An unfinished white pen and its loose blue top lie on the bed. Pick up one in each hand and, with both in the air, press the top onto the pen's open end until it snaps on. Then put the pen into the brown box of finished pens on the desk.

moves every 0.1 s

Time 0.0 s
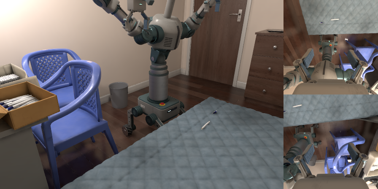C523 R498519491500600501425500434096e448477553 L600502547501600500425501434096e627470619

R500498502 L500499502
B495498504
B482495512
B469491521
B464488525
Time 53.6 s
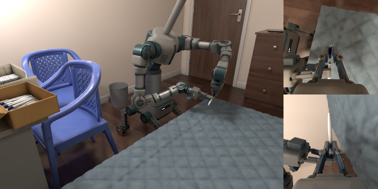C523 R616639559585518451492597522009e494647571 L628635570513586549585516449013e649563614

hold
hold
hold
hold
L499498499
L498498497
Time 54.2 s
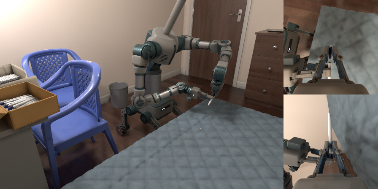C523 R616639559585518451492597522009e494646571 L628634570513586549585516449013e649562614

L496499496500499500500
L496499496499499501500
L497499497
L498499498
hold
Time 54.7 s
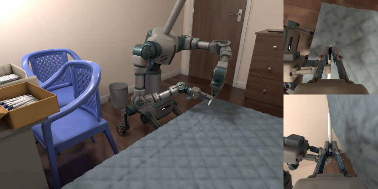C523 R616639559585518451492597522009e494646571 L627635568512587549585516450013e647563612

hold
hold
L499499499
L497499498500499500500
L496499497
L497499497
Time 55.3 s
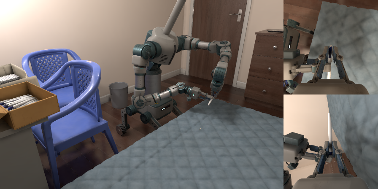C523 R616639559585518451492597522009e494646571 L626635567512587549585517450013e646563611

L497499497
L498499498
hold
hold
L498499499
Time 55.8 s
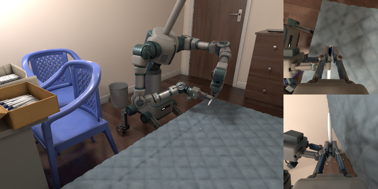C523 R616639559585518451492597522009e494646571 L625635565512587549585516450013e646563610

L497499497
L496499496
L496500496
L495500495
L494500494
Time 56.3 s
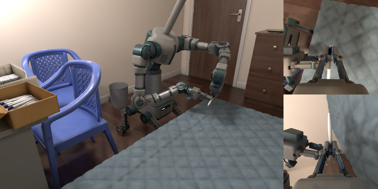C523 R615639558584519450491597522009e494646571 L624636563512586550585516451013e644564608

L493499494
L493499493
L493499493
L494500494
hold
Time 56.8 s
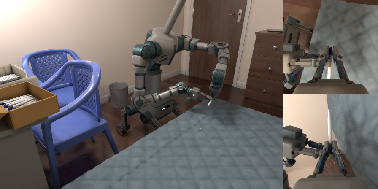C523 R615639557584519449491597522009e494646571 L623636561512586550585516451013e642565606

hold
hold
L499498502
L502497506
L503497507
L503498505
